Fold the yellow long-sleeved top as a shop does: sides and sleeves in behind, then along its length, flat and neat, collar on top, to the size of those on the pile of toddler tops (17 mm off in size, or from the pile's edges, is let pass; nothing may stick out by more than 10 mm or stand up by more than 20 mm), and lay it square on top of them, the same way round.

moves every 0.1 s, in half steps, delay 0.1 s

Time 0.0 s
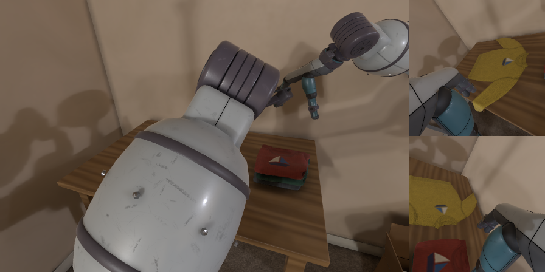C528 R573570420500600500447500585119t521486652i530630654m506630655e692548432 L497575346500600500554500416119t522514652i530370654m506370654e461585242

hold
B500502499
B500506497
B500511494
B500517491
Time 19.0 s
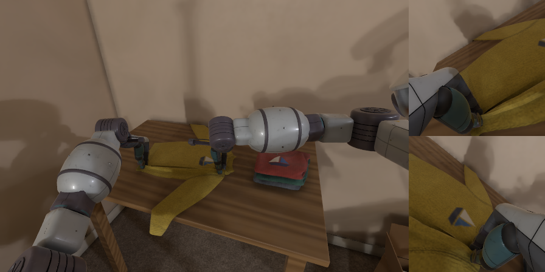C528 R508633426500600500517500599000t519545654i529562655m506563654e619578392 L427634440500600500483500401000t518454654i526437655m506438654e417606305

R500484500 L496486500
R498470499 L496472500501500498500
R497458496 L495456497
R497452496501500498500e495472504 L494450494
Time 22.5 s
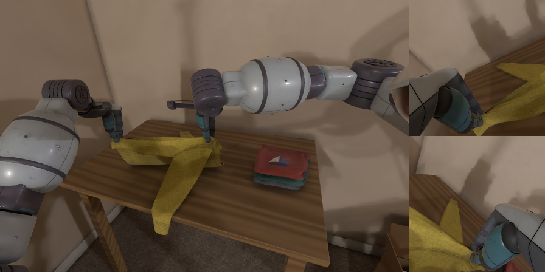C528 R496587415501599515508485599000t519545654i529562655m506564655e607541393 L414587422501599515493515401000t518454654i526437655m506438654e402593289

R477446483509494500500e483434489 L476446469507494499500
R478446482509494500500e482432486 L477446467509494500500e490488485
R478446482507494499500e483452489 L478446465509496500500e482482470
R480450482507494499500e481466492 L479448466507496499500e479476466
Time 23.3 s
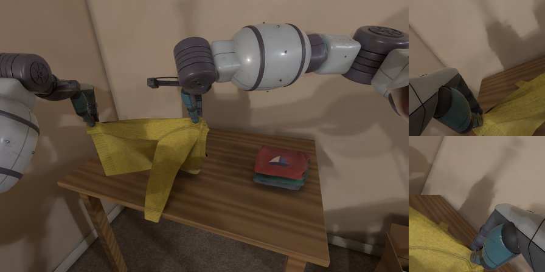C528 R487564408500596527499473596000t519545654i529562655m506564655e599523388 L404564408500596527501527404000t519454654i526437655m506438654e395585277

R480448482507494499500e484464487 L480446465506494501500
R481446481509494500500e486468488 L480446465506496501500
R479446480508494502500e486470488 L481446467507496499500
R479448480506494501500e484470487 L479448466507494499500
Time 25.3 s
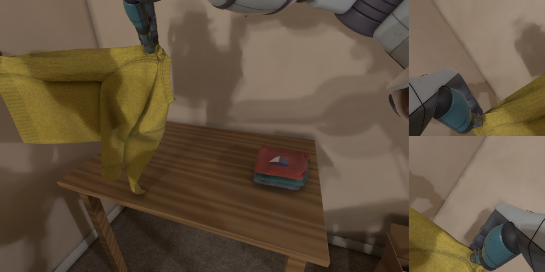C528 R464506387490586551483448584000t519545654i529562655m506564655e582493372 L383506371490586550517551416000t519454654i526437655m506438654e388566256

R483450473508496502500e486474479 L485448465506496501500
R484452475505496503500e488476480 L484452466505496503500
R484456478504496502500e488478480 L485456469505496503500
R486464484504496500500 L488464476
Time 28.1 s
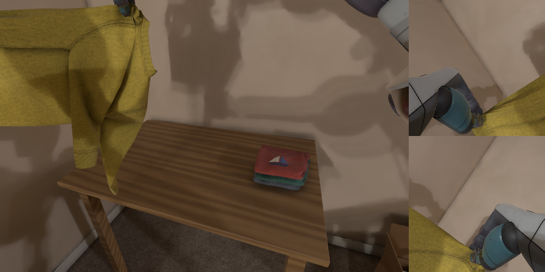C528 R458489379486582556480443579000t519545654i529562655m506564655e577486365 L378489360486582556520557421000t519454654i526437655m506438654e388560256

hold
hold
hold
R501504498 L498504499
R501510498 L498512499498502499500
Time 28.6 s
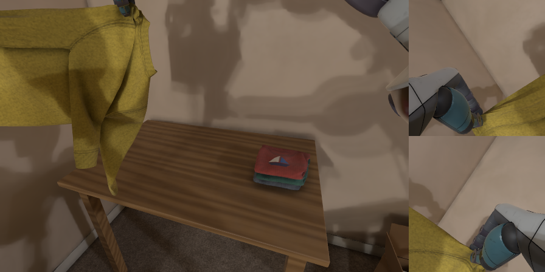C528 R458490378486582556480443579000t519545654i529562655m506564655e577486365 L378489360486582556520557421000t519454654i526437655m506438654e388560255

R499520497498500499500 L500520500496502500500
R500528496496502500500 L499528502496502500500
R501540494494504499500e494510506 L498538504494504499500
R502548492492504498500e492512507 L497548505492504498500
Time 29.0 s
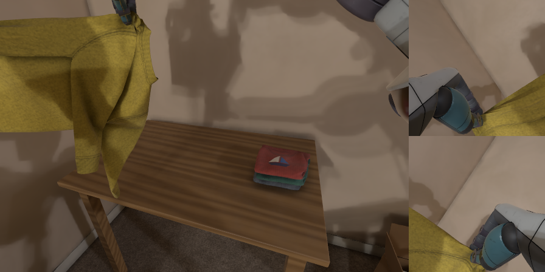C528 R458496378487583554481445581000t519545654i529562655m506564655e576488366 L378496360488584553519554418000t519454654i526437655m506438654e388562252

R502552492490506497500e490518510 L499554506492506498500
R502558492490506497500e487522511 L501556507492506498500
R502560492490506497500e487524511 L501558507490506497500
R504558493490506497500e489526512 L500560509490506497500e501510473
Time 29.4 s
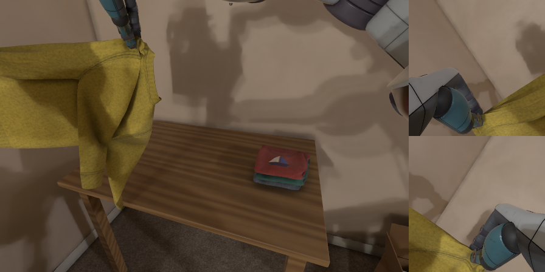C528 R459508375491587548484451585000t519545654i529562655m506564655e574492369 L378508361491587548516549414000t519454654i526437655m506438654e388566247

R506556494490506497500e488528514 L500558509491506500500
R504558493490506497500e489526512 L502558510491506500500
R504558493489506499500e491526513 L503558511489506499500
R505558496489506499500e497510505 L502560510489506499500
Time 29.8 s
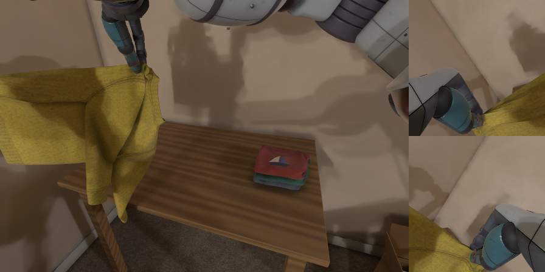C528 R460521374494590542487457589000t519545654i529562655m506564655e572498372 L379521363494591542513543410000t519454654i526437655m506438654e388568241

R506558497490506497500e502494496 L501558512489508499500
R506558497490506497500e499504502 L503560511490508497500
R506560497489508499500e493520510 L505562512490506497500
R505566498489508499500e498514508 L504566514489506499500
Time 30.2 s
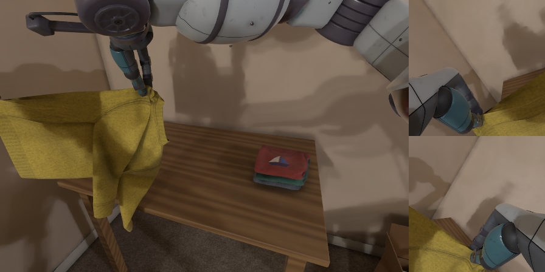C528 R461534373497593536491464593000t519545654i529562655m506564655e571500372 L379534365497593536509536407000t519454654i526437655m506438654e388570239

R507570499489506499500e501504503 L503568515488508501500
R507570499487506500500e499512506 L504570514488508501500
R507568499487508500500 L506568514489506499500
R507566499489508499500 L506568519489506499500
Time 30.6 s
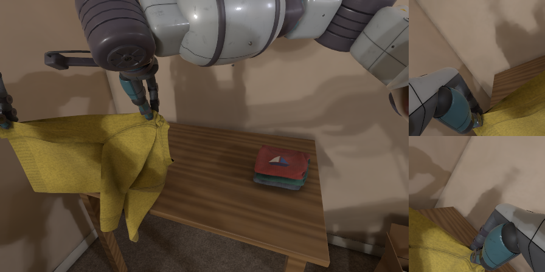C528 R463549372499596528496472596000t519545654i529562655m506564655e571504374 L380549368499596528503528404000t519454654i526437655m506438654e389573238

R507562499489508499500e498516508 L507564522488508501500
R507556499489506499500e503496499 L507556522488508501500
R508542498489506499500e504498500 L508540520489506499500
R509530496491506500500e502510505 L511532522491506500500
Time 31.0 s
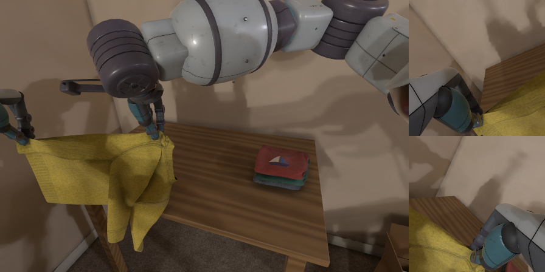C528 R464562372501598520501480598000t519545654i529562655m506563655e571506375 L382562372501598520498520402000t519454654i526437655m506438654e389577243

R511522501491506500500 L512522529492506502500
R512514507491506500500 L514516533492506502500
R516512517493506501500 L516512538493506501500
R518510526493506501500 L519510542493506501500
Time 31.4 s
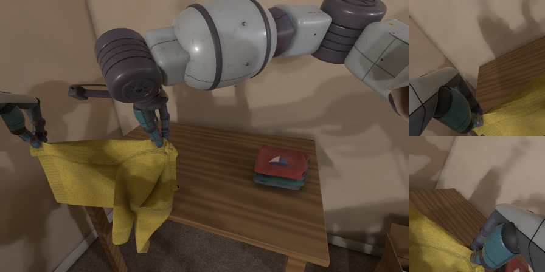C528 R467566373501599515505485599000t519545654i529562655m506563654e572509377 L385566379501599514494514401000t519454654i526437655m506438654e390580254

R523510533493506501500 L524508549493504501500
R526508541493506501500 L528508554493504501500
R529506547495504502500e540508514 L530506559495506502500
R530506550495504502500 L531506562495506502500
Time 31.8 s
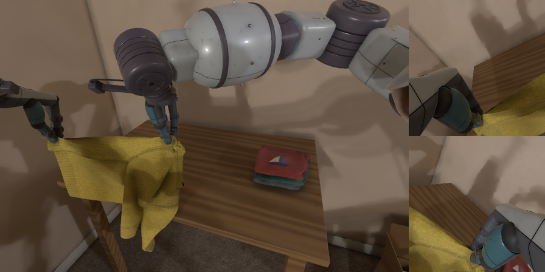C528 R472568381501600509509491599000t519545654i529562655m506563654e579512381 L390568390501600509490509401000t519454654i526438654m506438654e393582269

R529502552496504500500 L529504561
R525502550496504500500 L529502556497502501500
R521500541497504501500 L525502547497504501500
R520500531 L519500537
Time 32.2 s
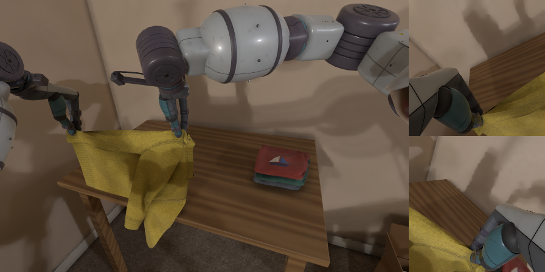C528 R477568392501600506513494599000t519545654i529562655m506563654e586514384 L396568402501600506487506401000t519454654i526438654m506438654e397582283

R514500521500502500500 L513500527
R509500514 L509500516499500502500
L503498506
hold
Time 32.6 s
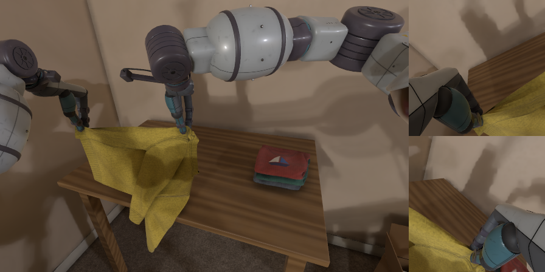C528 R480568395501600506513494599000t519545654i529562655m506563654e589515384 L398568406500600505486505401000t519454654i526438654m506438654e398582287

L500500500
hold
hold
R502500501
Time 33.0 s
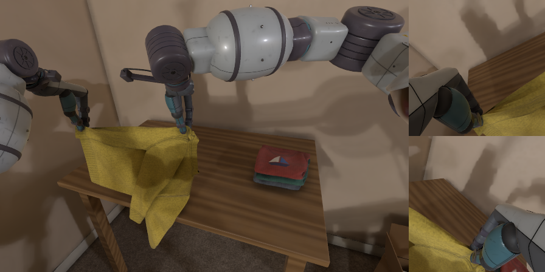C528 R479568395501600506513494599000t519545654i529562655m506563654e589515384 L399568406500600505486505401000t519454654i526438654m506438654e398582287

hold
hold
hold
hold
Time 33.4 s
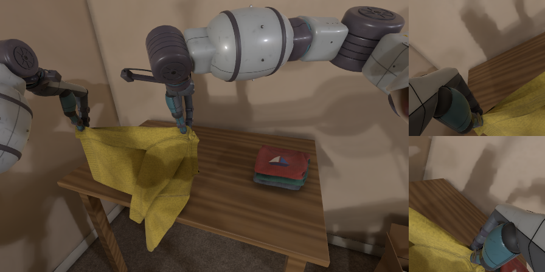C528 R480568395501600506513494599000t519545654i529562655m506563654e589515384 L399568406500600505486505401000t519454654i526438654m506438654e398582287

hold
hold
R500498500
hold
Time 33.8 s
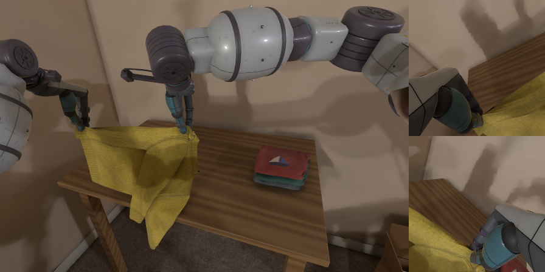C528 R480568395501600506513494599000t519545654i529562655m506563654e589515384 L399568406500600505486505401000t519454654i526438654m506438654e398582287

hold
R500500500
hold
hold
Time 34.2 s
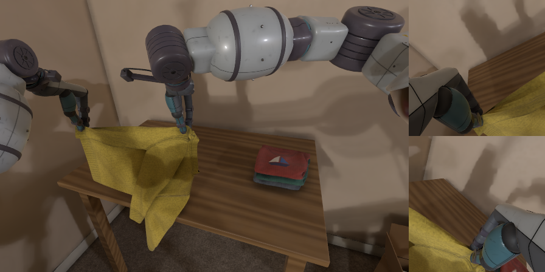C528 R480568395501600506513494599000t519545654i529562655m506563654e589515384 L399568406500600505486505401000t519454654i526438654m506438654e398582287

hold
hold
hold
hold
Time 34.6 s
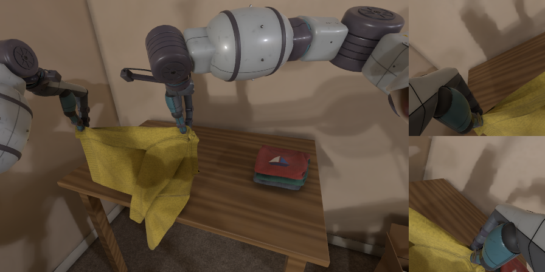C528 R480568395501600506513494599000t519545654i529562655m506563654e589515384 L399568406500600505486505401000t519454654i526438654m506438654e398582287

hold
hold
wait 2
R503500504497500501500e504498500 L502500505
R506502510e509496500 L505502512498502499500
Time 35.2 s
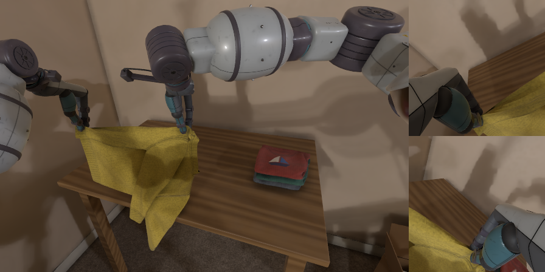C528 R480568395501600505513495599000t519545654i529562655m506563654e589515384 L399568406500600505486505401000t519454654i526438654m506438654e398582288

R511504517 L510504519
R516506522497502501500 L515506526
R521510529 L520510535497502501500
R524512536497502501500 L525512543
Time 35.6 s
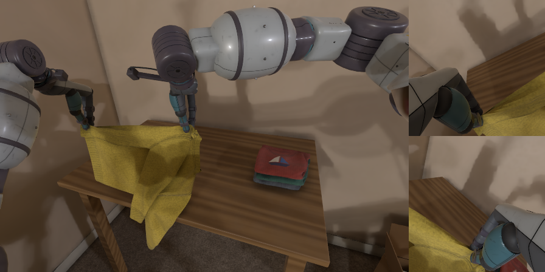C528 R483570400500600504514496599000t519545654i529562655m506563654e593516385 L402570412501600504485504401000t519454654i526438654m506438654e401581293

R528516540496504500500 L528514549497502501500
R528516542 L529518552497502501500
R528518542497502501500 L527520551497504501500
R528522542497504501500e528512506 L528520549
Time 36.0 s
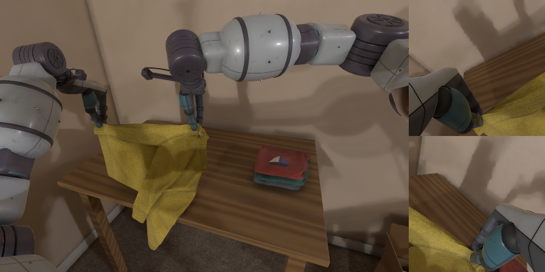C528 R488573409500600501517499599000t519545654i529562655m506563654e599520388 L408573422501600501483501402000t519454654i526438654m506438654e406581303

R528524540497504501500 L529522547499502502500
R528522537 L527524546499502502500
R526526536499502502500 L527526546500504500500
R526528536500504500500 L527528546
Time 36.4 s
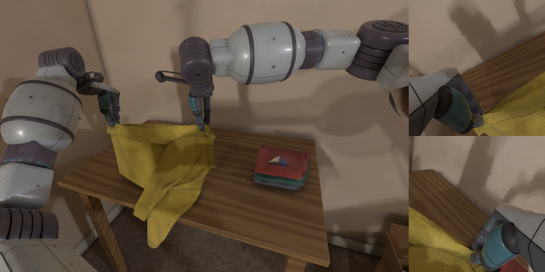C528 R493578416500600499518501598000t519545654i529562655m506563654e603522389 L413578431500600500481500402000t519454654i526438654m506438654e410581309

R524532536500504500500 L527532544500502500500
R523534533e522518505 L526534541500504500500
R523536533502502501500e520516504 L526536541502504501500
R524540531502504501500e516516504 L526538541
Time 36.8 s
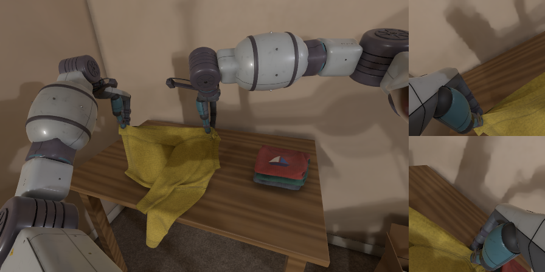C528 R499586425500600500521501598000t519545654i529562655m506563654e609528390 L419586442501600500478500402000t519454654i526438654m506438654e416583318

R522542530500504500500 L524542540502502501500
R522542532 L522544539500504500500
R522544532500502500500 L523546537
R521546529 L523544537
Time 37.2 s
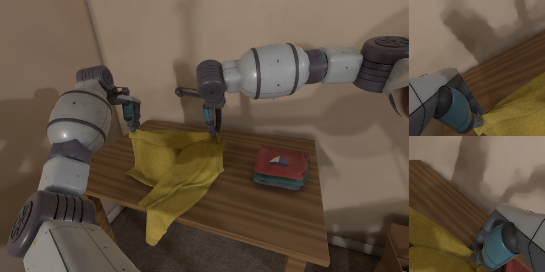C528 R504595431500600499523501597000t519545654i529562655m506563654e612533391 L424595451501600500476500403000t519454654i526438654m506438654e422586323

R522546527500502500500 L522544535502502501500e518508517
R519546528 L522546532
R518550526502502501500e510520503 L519550528
R516552525 L519554528500502500500
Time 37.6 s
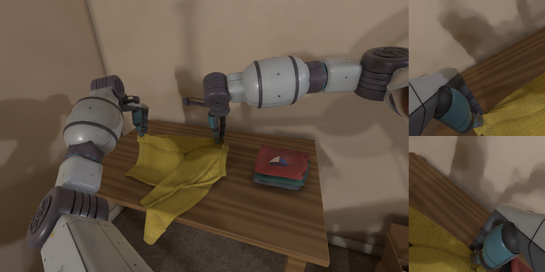C528 R508606437500600499524501597000t519545654i529562655m506563654e615539392 L429605458501600500475500403000t519454654i526438654m506438654e427588327

R516552525 L516554529
R518554526500502500500 L519552528
R517552527 L517550527
R517550527e508524502 L518548530
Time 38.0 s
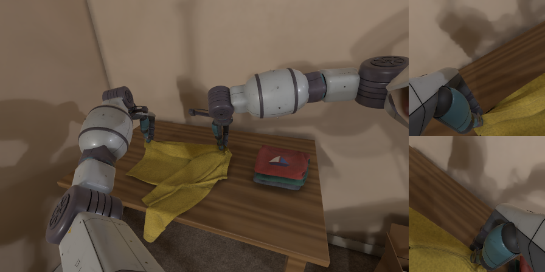C528 R512617443500600499525501597000t519545654i529562655m506563654e617545393 L433617464501600500475500403000t519454654i526438654m506438654e432591331

R518544530e506518501 L519546533502502501500
R520540531500502500500e506520501 L521542536
R520536531e509518500 L520534538
R518532530 L521530536499502502500
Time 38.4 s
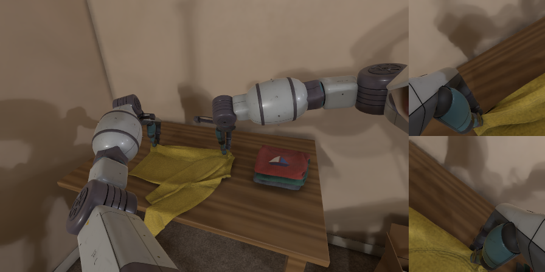C528 R516626450500600499526501596000t519545654i529562655m506563654e618549393 L437626472501600500474501403000t519454654i526438654m506438654e440591337

R514522528502502501500 L517522532
R511516522 L514518525502502501500
R509512514 L508510518
R506506510 L505506512
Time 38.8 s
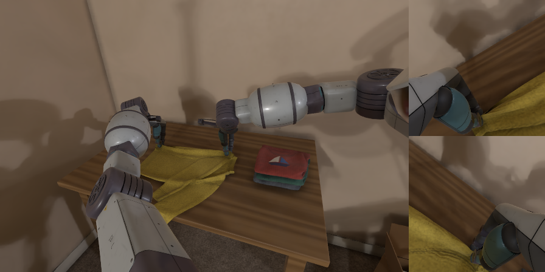C528 R518630455499600499527501596000t519545654i529562655m506563654e619552393 L440630477500600500472500404000t519454654i526438654m506438654e446588342

L502502505500500500500
L500502500
R500500500
hold
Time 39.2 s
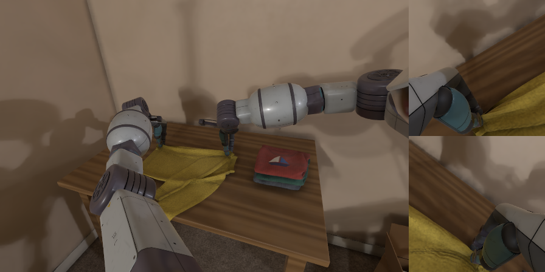C528 R519631455499600500527501596000t519545654i529562655m506563654e619552393 L440630478501600500472500404000t519454654i526438654m506438654e447588343

hold
hold
hold
hold
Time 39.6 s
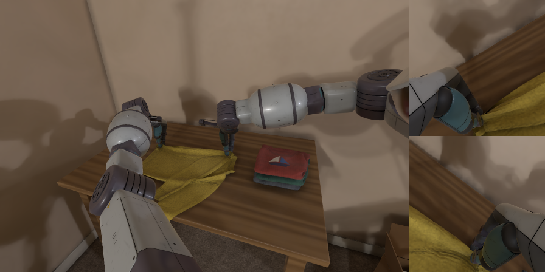C528 R519631455499600500527500596000t519545654i529562655m506563654e619552393 L440630478501600500472500404000t519454654i526438654m506438654e447588343

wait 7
R501500503 L501500503m500508496
R502500505t504521492i500489495m500498497 L502502505t505479493i503511496m500501498
R502500505t503502497i501509501m499511499 L501502507t503499498i503494500m500488500
R502502505t502487499i501520500m499518500 L501500507t502514499i502480501m500477502
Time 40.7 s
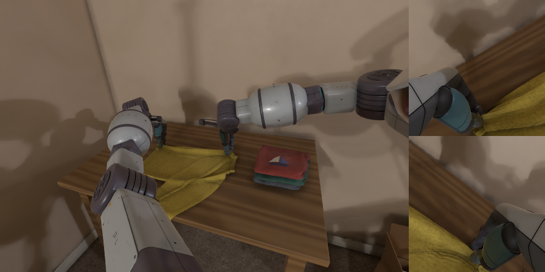C528 R519631456499600500527500596000t519546653i529565655m506567654e619552393 L440631479501600500472500404000t520454653i528436655m506436653e448587344

R502500505t502483500i500520500m500515500 L501498507t502518500i502477500m500481501
R502500505t501483501i500517500m500514501 L502500505t501517500i501480499m500486500
R501500507501502498500t500493501i500508500m500507501 L502500505t500507500i501491499
R501500507t500499500 L502500505i500498500
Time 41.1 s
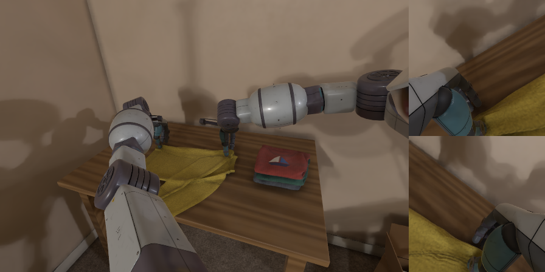C528 R519631457500600500528500596037t521529653i530586655m506585654e619553393 L441630480501600500472500404037t521471653i530413654m506415654e450585345

R502500505m500501500 L501500507
R502500505t500501500 L499502506
R502500505 L502500505t500499500
R502498505 L502500505
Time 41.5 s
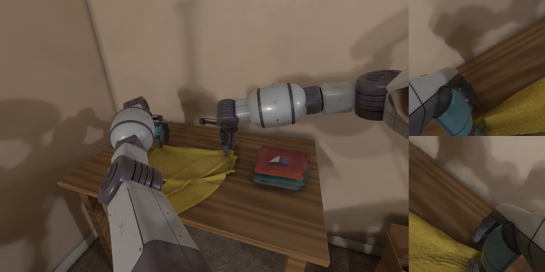C528 R520631459500600500528500596037t521530653i530587655m506586654e618553393 L441631481501600500472500404037t521471653i530414655m506414654e452583347

R502500505 L502500505
R502500505 L502500505499500502500
hold
hold
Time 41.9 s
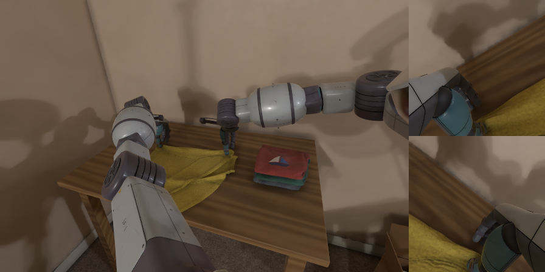C528 R520631460500600500528500596036t521530653i530587655m506586654e618553393 L441631482500600500472500404036t521470653i530414655m506414654e454581348

hold
hold
R501494503 L500494500
R501484503e500488500 L500486500
R501472503e501476498 L500472500
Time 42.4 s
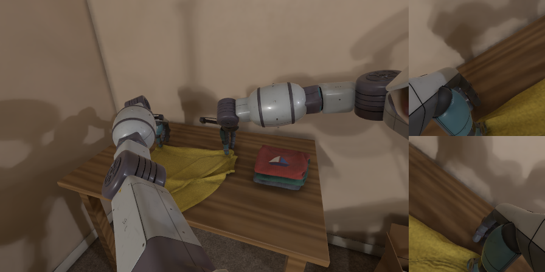C528 R520629460500600500528500596036t521530653i530587655m506586654e618552393 L441629482500600500472500404036t521470653i530414655m506414654e453581348

R500464500 L500464500
R500456500500498500500 L500454500
R503454499 L500454496
R505450496500496500500 L500452484500502500500
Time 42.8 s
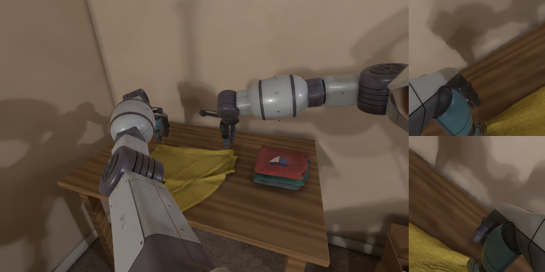C528 R520620460500600500527500596036t521530653i530587655m506586654e619547393 L441620482500600500472500404036t521470653i530414655m506414654e452578348

R507452488500494500500 L499452468501504498500
R510456481500492500500e526470494 L500454450499508497500
R513456475500492500500 L500454436498510499500
R517458473498490499500 L504458425500510500500e432532445
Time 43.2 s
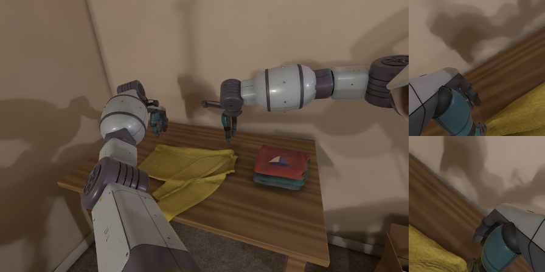C528 R522610456500600501522499598036t521530653i530587655m506586654e625541392 L441610472500600500468500405036t521470653i530414655m506414654e441583340

R519464469498488499500 L503464418498512499500e433532439
R517466468500488500500 L501472417499512497500e440530443
R519468469500490500500 L503478418499512497500
R518468471497490501500 L504484420496512498500
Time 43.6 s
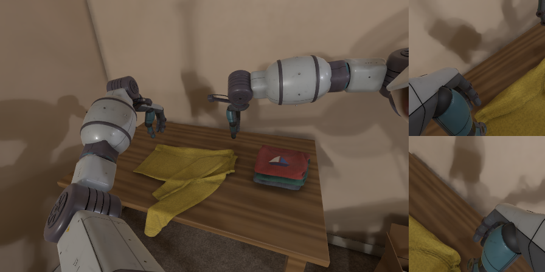C528 R526604450500600501514499599036t521530653i530587655m506586654e631539390 L442604457499600501461501408036t521470653i530414655m506414654e430589330

R518472471497490501500 L503492427496512498500
R517474473498490499500 L503500431498512499500
R516474474500490500500e530484491 L503502431498510499500
R517474473500490500500e532484487 L504502429498510499500
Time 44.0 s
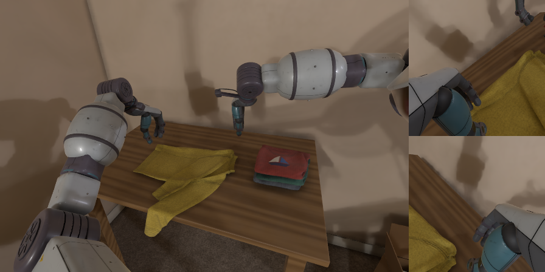C528 R530597444500600500506500600036t521530653i530587655m506586654e640535387 L443603439499600501453500412036t521470653i530414655m506414654e420596316

R520474472498490499500e534486487 L504502429497510496500
R520476472498490499500e529490488 L504502429497510496500
R519478474500490500500e532492487 L504506429498512499500
R518480471500490500500e533488486 L504510429498512499500
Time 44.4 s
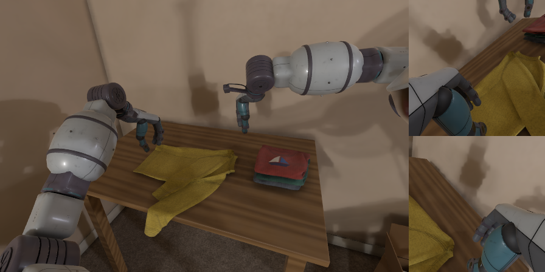C528 R533592438500600500499500600036t521530653i530587655m506586654e646533385 L444603426500600501447501415036t521470653i530414655m506414654e415600307

R520480472498490499500e530490486 L502508428498510499500
R520482470498490499500e530494486 L504512425498510499500
R520482470500490500500 L505514428498510499500
R520484472500492500500 L505518432498510499500
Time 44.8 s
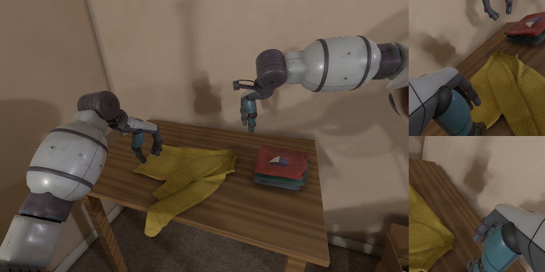C528 R538588431500600501491499600036t521530653i530587655m506586654e655531382 L445606408499600501440500420036t521470653i530414655m506414654e407604291

R518488475498492499500 L503518438498510499500
R513492480498492499500 L502516449498508499500
R511494483497494501500 L504516459498506499500
R508496489 L502512471498504499500
